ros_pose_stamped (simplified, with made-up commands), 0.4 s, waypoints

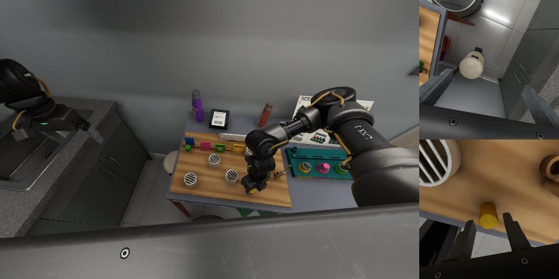R 288 -214 58, -16 -7 -98, 40 -92 0, 44. L 415 395 337, 0 0 -100, 4 100 0, 110. Base. Camera 122 -6 712, 57 -4 -82, -8 -100 0
right_pose: {position: {x: 0.2876, y: -0.2142, z: 0.0575}, orientation: {x: 0.975, y: 0.205, z: -0.087, w: 0.018}}
right_gripper: {position: 0.0440}
left_pose: {position: {x: 0.4146, y: 0.3946, z: 0.3374}, orientation: {x: -0.022, y: -1.000, z: -0.001, w: 0.000}}
left_gripper: {position: 0.1100}
base: {forward: 0.0000, left: 0.0000, turn_left: 0.000}

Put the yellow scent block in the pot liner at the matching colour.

right_pose: {position: {x: 0.2874, y: -0.2139, z: 0.0530}, orientation: {x: 0.975, y: 0.205, z: -0.087, w: 0.017}}
right_gripper: {position: 0.0040}
